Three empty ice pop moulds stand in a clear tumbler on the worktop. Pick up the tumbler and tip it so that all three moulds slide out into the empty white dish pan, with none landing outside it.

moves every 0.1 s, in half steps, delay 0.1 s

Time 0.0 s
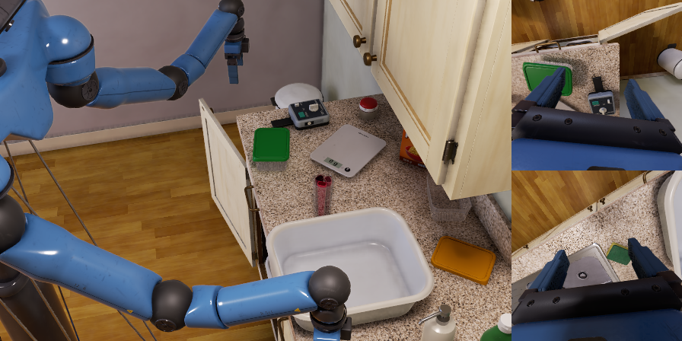C542 R521782420500600500512500599094e445747430 L469780675500600500512500599094e427742611

hold
L505502489500500496500
L513506473499498492500
L522510456501498486500
L530510443500498480500
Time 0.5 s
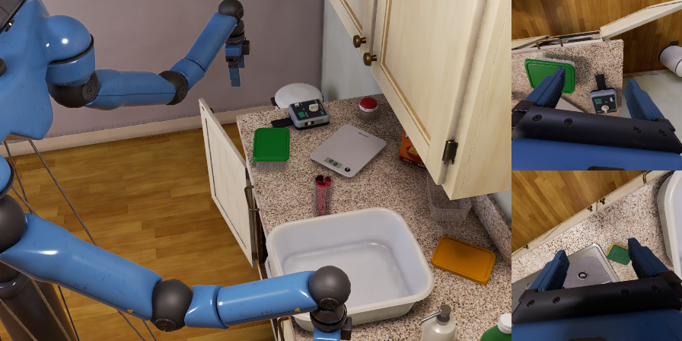C542 R521782421500600500512500599094e445747430 L471781671504600500511500599094e426745609

L535514432498496478500
L538516422498496478500
L540516416500496478500
L541516411500496478500
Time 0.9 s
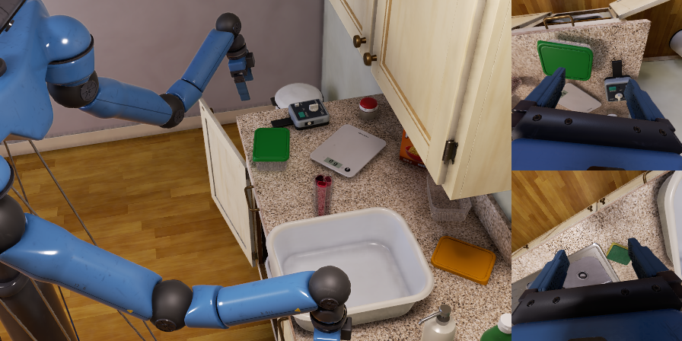C542 R521782420500600500512500599094e445747430 L479785656521598500508498600094e424757599

L545516407498496478500
L545516405498496478500
L545516403498498478500
L545518403498498478500
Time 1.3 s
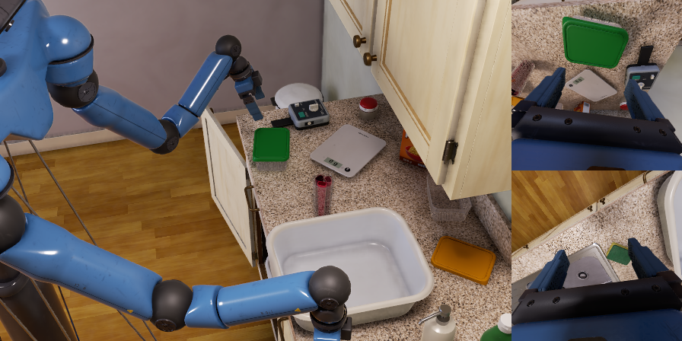C542 R521782421500600500512500599094e445747430 L489788635536593501505498600094e420769585

L545516405498496478500
L543516405500496476500
L545516405500498476500
L545516405498498478500
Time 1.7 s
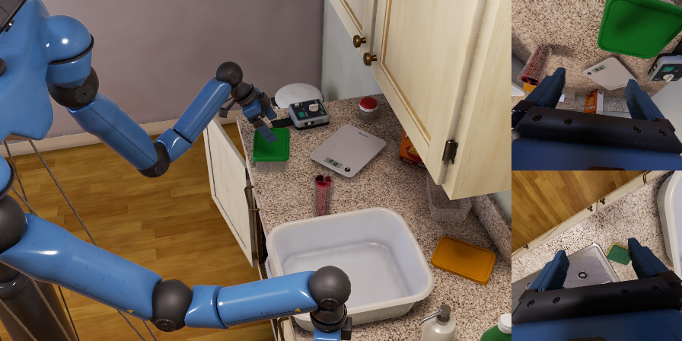C542 R521782421500600500512500599094e445747430 L499792614552585501502497600094e414777570

L545514405498496478500
L543516407500496478500
L543516411500496476500
L542514415498496476500
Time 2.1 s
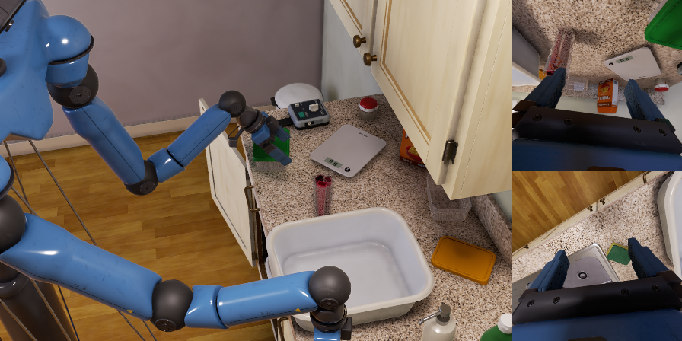C542 R521782420500600500512500599094e445747430 L509796593565576503498498600094e407782558

L539512424498498478500
L535512432500498478500
L533512444500498480500
L526512457500498484500
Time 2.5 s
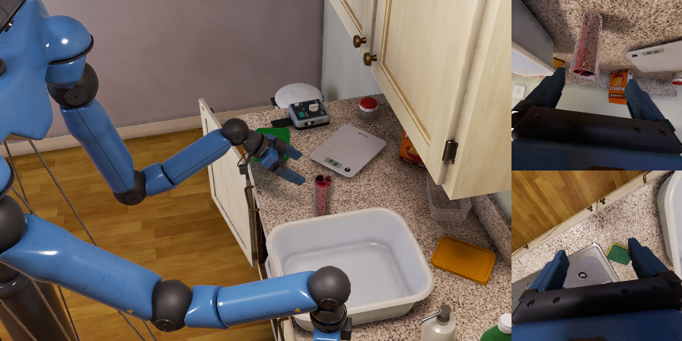C542 R521782420500600500512500599094e445747430 L517799577577564504496499600094e400784551

L517508474499498490500
hold
hold
R498498500 L500500500
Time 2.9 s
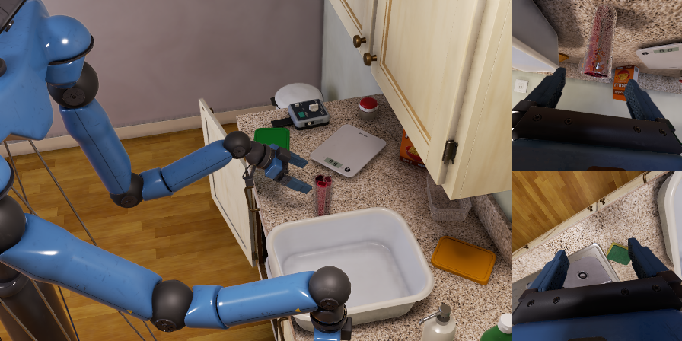C542 R521782420500600500512500599094e445747430 L521800572581559505494500600094e398785549

L500500500
L502504500500500496500
L512520501501500488500
R500500500 L524540502502500482500
